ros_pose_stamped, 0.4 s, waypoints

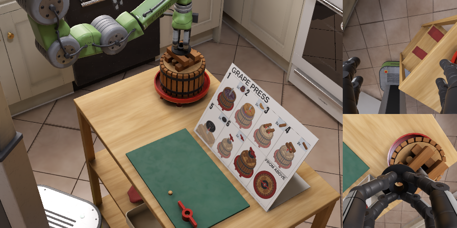R 496 -444 268, -2 0 -100, 97 24 -2, 8, tips 20 -12 146, 18 12 146, -18 7 145, -18 -10 146. L 620 -55 282, 0 0 -100, 0 -100 0, 126, tips 18 74 147, 18 -74 147, -18 -74 147, -18 74 147. Base. Camera -827 -943 1328, 66 27 -71, 38 -92 1
right_pose: {position: {x: 0.4962, y: -0.4437, z: 0.2676}, orientation: {x: -0.616, y: -0.788, z: 0.004, w: 0.008}}
right_gripper: {position: 0.0075}
right_thumb: {thumb_x: 0.0196, thumb_y: -0.0116, thumb_z: 0.1456}
right_index: {index_x: 0.0184, index_y: 0.0119, index_z: 0.1458}
right_middle: {middle_x: -0.0184, middle_y: 0.0070, middle_z: 0.1445}
right_ring: {ring_x: -0.0184, ring_y: -0.0105, ring_z: 0.1455}
left_pose: {position: {x: 0.6195, y: -0.0548, z: 0.2825}, orientation: {x: -1.000, y: 0.000, z: 0.000, w: 0.001}}
left_gripper: {position: 0.1261}
left_thumb: {thumb_x: 0.0184, thumb_y: 0.0740, thumb_z: 0.1466}
left_index: {index_x: 0.0184, index_y: -0.0741, index_z: 0.1465}
left_middle: {middle_x: -0.0184, middle_y: -0.0741, middle_z: 0.1465}
left_ring: {ring_x: -0.0184, ring_y: 0.0741, ring_z: 0.1465}
base: {forward: 0.0000, left: 0.0000, turn_left: 0.000}

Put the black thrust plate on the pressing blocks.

right_pose: {position: {x: 0.5484, y: -0.4286, z: 0.2616}, orientation: {x: -0.609, y: -0.793, z: 0.003, w: 0.003}}
right_gripper: {position: 0.0000}
right_thumb: {thumb_x: 0.0186, thumb_y: -0.0038, thumb_z: 0.1421}
right_index: {index_x: 0.0184, index_y: -0.0039, index_z: 0.1389}
right_middle: {middle_x: -0.0184, middle_y: -0.0045, middle_z: 0.1390}
right_ring: {ring_x: -0.0184, ring_y: 0.0028, ring_z: 0.1397}
left_pose: {position: {x: 0.6190, y: -0.0543, z: 0.2826}, orientation: {x: -1.000, y: 0.000, z: 0.000, w: 0.000}}
base: {forward: -0.0001, left: 0.0004, turn_left: 0.000}
